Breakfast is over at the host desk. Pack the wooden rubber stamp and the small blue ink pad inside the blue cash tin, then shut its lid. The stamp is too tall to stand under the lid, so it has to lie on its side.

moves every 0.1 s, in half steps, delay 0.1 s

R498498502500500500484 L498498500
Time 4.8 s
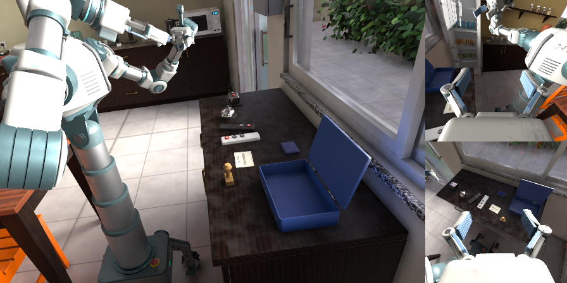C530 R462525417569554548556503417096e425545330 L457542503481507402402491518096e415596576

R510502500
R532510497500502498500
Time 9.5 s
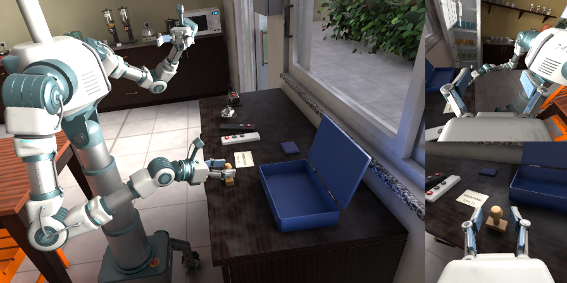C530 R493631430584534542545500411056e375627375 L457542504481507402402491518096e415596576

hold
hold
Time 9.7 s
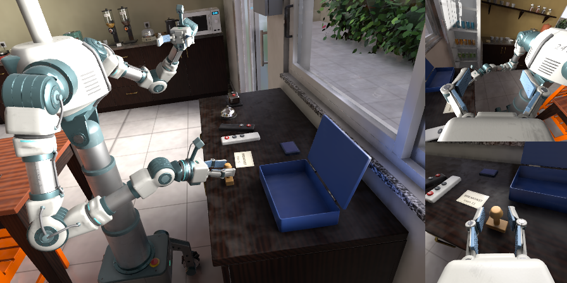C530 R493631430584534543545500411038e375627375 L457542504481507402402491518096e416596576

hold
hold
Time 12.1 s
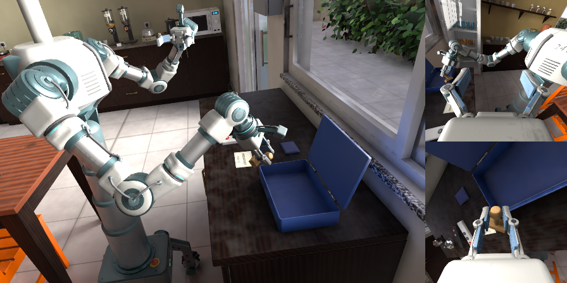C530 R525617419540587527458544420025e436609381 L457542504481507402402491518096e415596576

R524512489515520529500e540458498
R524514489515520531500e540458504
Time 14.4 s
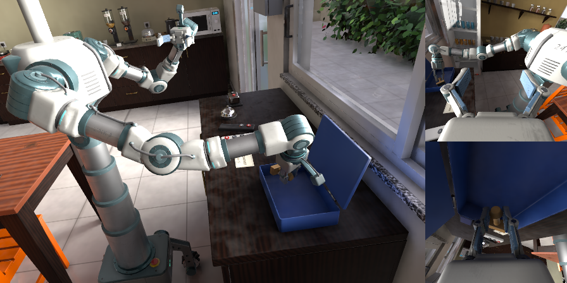C530 R539634413503591541415524453025e457586389 L457542504481507402402491518096e415596576

R494524498
R494514498500502500519
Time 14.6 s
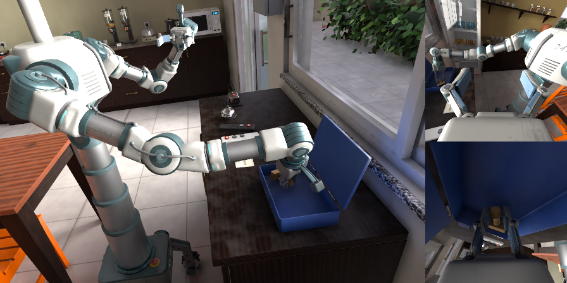C530 R539638413503591541415524453025e457586389 L457542504481507402402491518096e415596576

R496504500
R496504500500500500500
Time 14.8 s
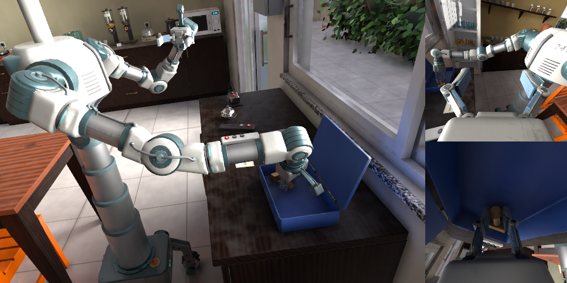C530 R539640413504591541415524453025e457586389 L457542504481507402402491518096e415596576

hold
hold
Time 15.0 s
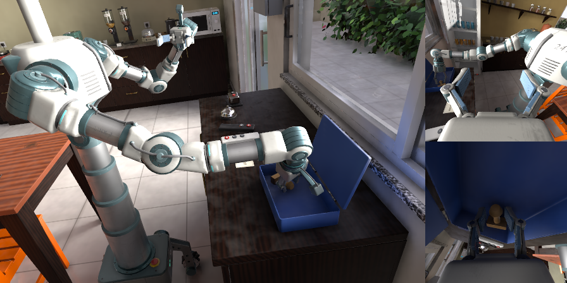C530 R539640413503591541415524453043e457586390 L457542504481507402402491518096e415596576

hold
R496478498498498498500
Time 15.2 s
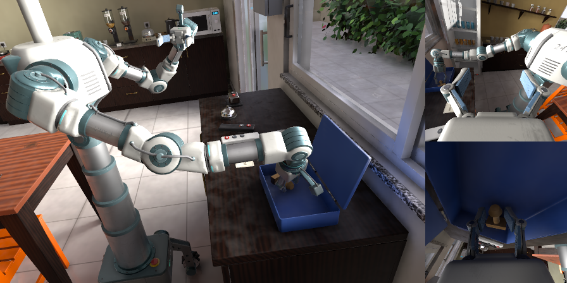C530 R539640413503591541415524453043e457586389 L457542504481507402402491518096e415596576

R496454498498496496500
R496430500496494494500
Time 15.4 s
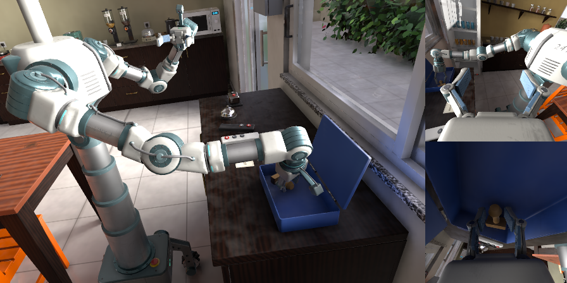C530 R539639413503591540415524453043e457586389 L457542504481507402402491518096e415596576

R496422504492490492540e504490498
R496426512489484486540e504494504
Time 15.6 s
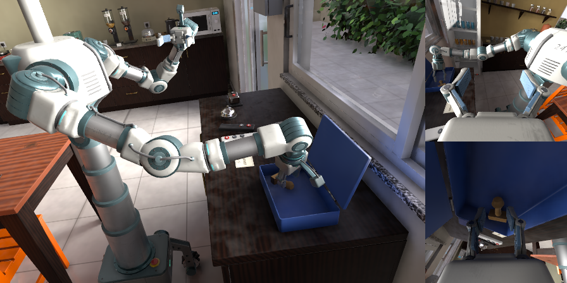C530 R539632413505592539417525451044e456587387 L457542504481507402402491519096e415596576

R495442522485478481540
R495462532483476481535
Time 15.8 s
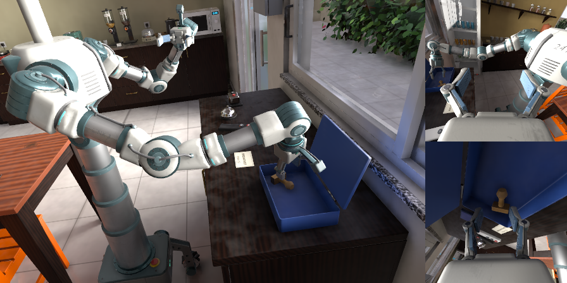C530 R539624414508593536421527445061e456587387 L457542504481507402402491519096e415596576

R496478540483476481500
R496490544481476479500
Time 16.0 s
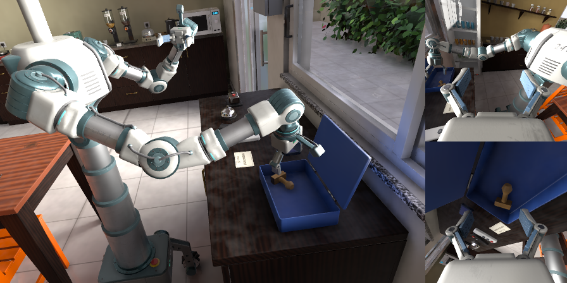C530 R539620417512595530429529436096e456587387 L457542504481507402402491518096e415596576

R496494548481476479500
R494494548483476479500e500502502
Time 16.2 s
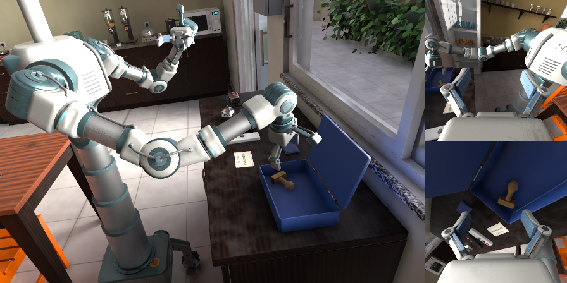C530 R539619422516596524437529428096e455589388 L457542504481507402402491519096e415596576

R494494546483474479500
R496494544483476477500
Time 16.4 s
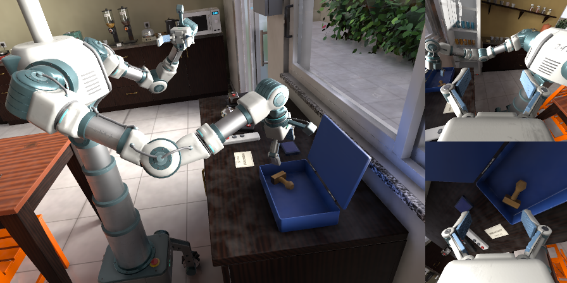C530 R538619428522596520446528421096e455589389 L457542504481507402402491519096e415596576

R496496548483476477500
R498500550481476479500
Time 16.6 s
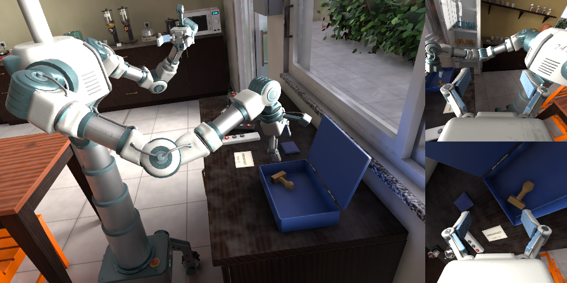C530 R538618432528595515456527414096e455590389 L457542504481507402402491519096e415596576

R502504554481476479500
R506510560483476479500e509492520
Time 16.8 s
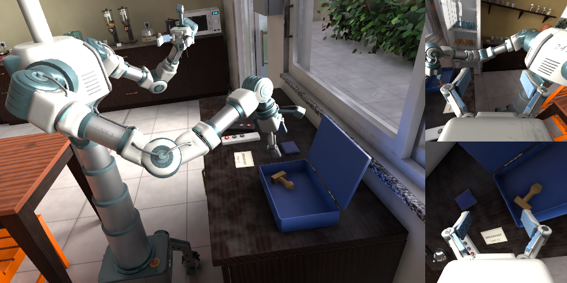C530 R538619438534593511467523409096e455591391 L457542504481507402402491518096e415596576

R508518564483474479500e511486520
R513524569481474477500e513482527
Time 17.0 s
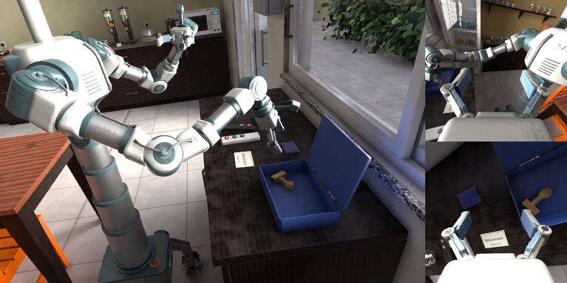C530 R539620445540591508477519405096e455590393 L457542504481507402402491518096e415596576

R515528571483476477500e517478533
R515530569485478479500e517478539
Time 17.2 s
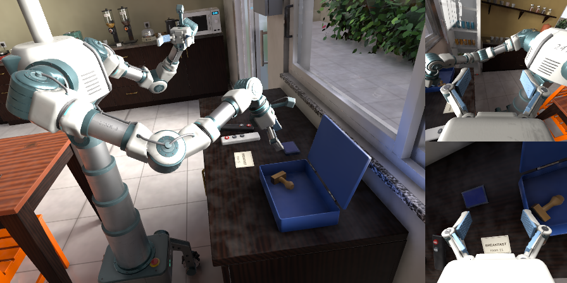C530 R540623452547588506488513402096e457588396 L457542504481507402402491518096e415596576

R514528563485480481500e512480543
R510522552489482484500e511482538
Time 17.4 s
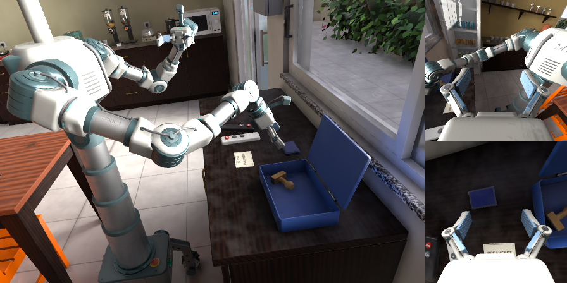C530 R542627460553585505497507400096e458586399 L457542504481507402402491518096e415596576

R507514538492486488500e509482528
R503506518496492494500e507486518
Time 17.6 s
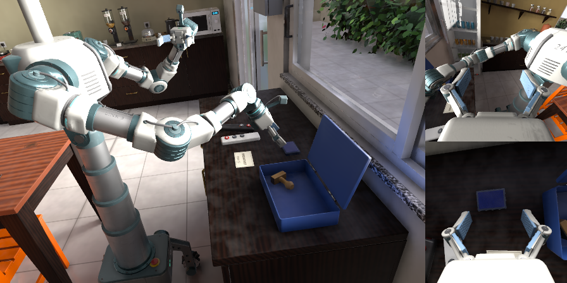C530 R544630466557582504504502400096e460584403 L457542504481507402402491518096e415596576

hold
R498496496
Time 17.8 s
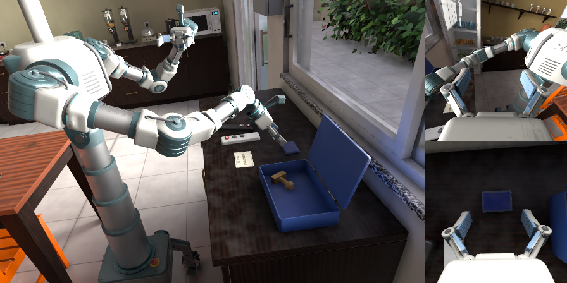C530 R544631469559580504508500400096e460582405 L457542504481507402402491518096e415596576

hold
hold
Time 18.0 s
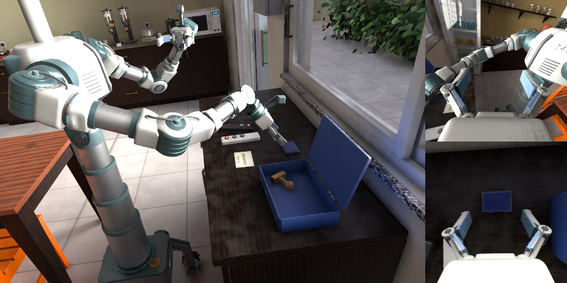C530 R545631469559580505508500400096e460582405 L457542504481507402402491518096e415596576

hold
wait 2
R498496496
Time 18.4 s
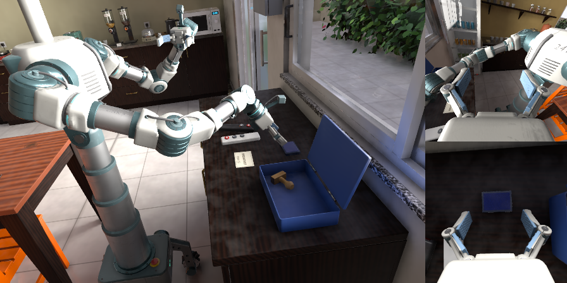C530 R545631469559580505508500400096e460582405 L457542504481507402402491518096e415596576

hold
hold
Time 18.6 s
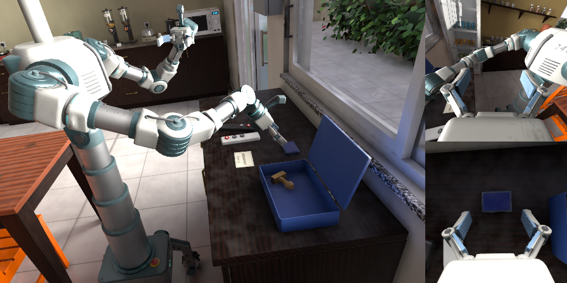C530 R545631469559580505508500400096e460582405 L457542504481507402402491518096e415596576

hold
R508510498500500498500
R520522499
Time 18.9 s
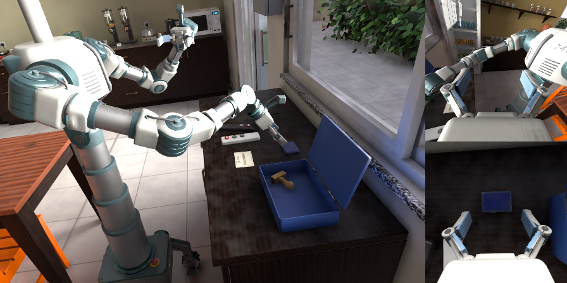C530 R545631469559580505508500400096e460582405 L457542504481507402402491518096e415596576

R526532499
R528534501
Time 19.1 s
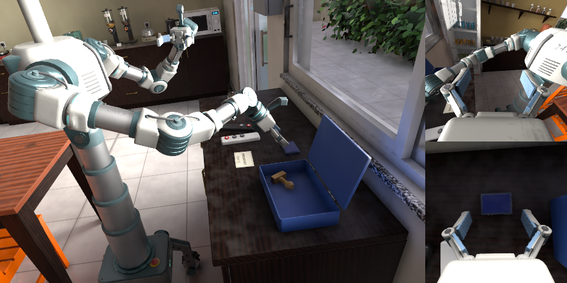C530 R547634469560580505508500400096e460583407 L457542504481507402402491518096e415596576

R524532501e502486546
R518526499e502484542
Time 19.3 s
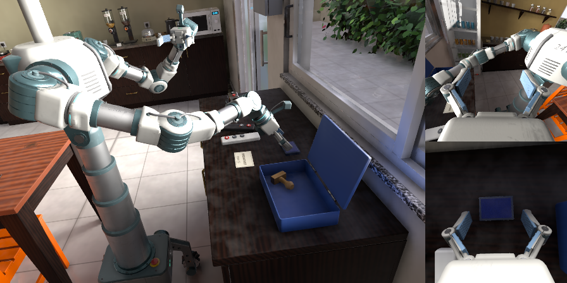C530 R550638469559580505508500400096e460582412 L457542504481507402402491518096e415596576

R512516496
R506512498
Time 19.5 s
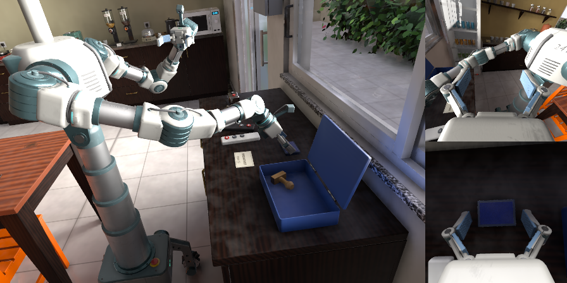C530 R553641469560580504508500400096e460581415 L457542504481507402402491518096e415596576

hold
hold
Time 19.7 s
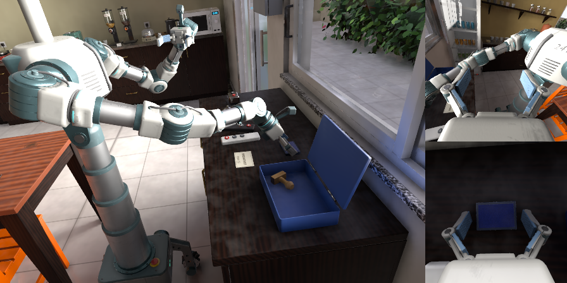C530 R554643469560580505508500400096e460580418 L457542504481507402402491518096e415596576

R496496496
R496498496500500500472
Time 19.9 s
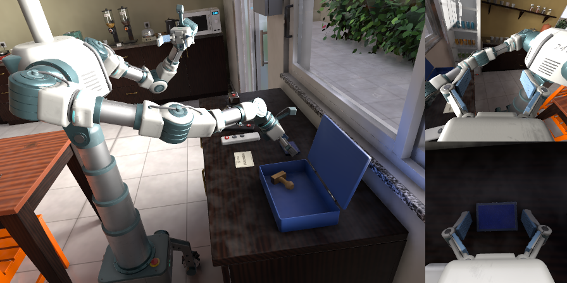C530 R554643469560580505508500400096e460580418 L457542504481507402402491518096e415596576

hold
hold
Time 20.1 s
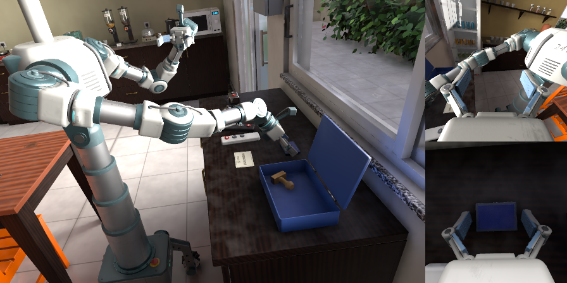C530 R554643469560580505508500400094e460580418 L457542504481507402402491518096e415596576

hold
hold
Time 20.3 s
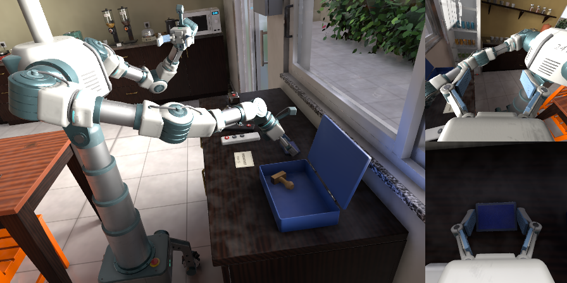C530 R554643469560580504508500400079e460580418 L457542504481507402402491518096e415596576

hold
R496494496
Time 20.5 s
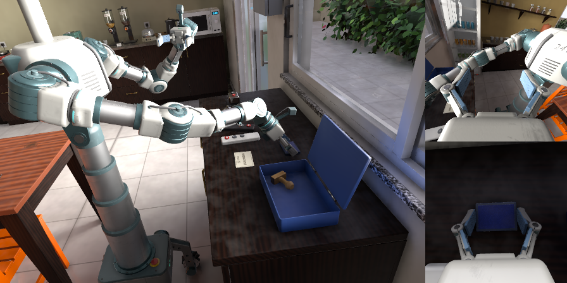C530 R554643469560580504508500400079e460580418 L457542504481507402402491518096e415596576

R492480492
R489460482
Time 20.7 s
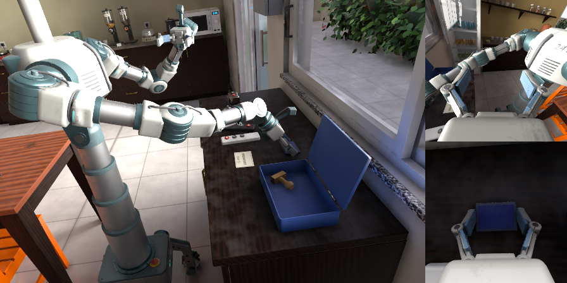C530 R554643469560580505508500400079e460580418 L457542504481507402402491518096e415596576

R481442469
R474434457500500500500
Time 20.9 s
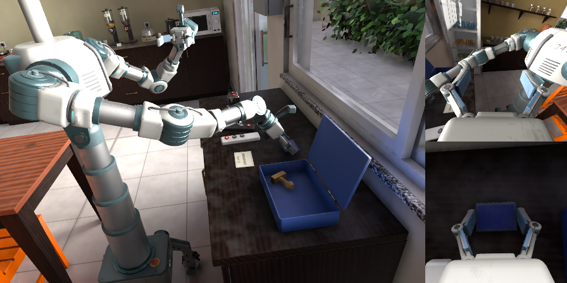C530 R553640468560580505508500400079e461580413 L457542504481507402402491518096e415596576

R470436443
R471442429
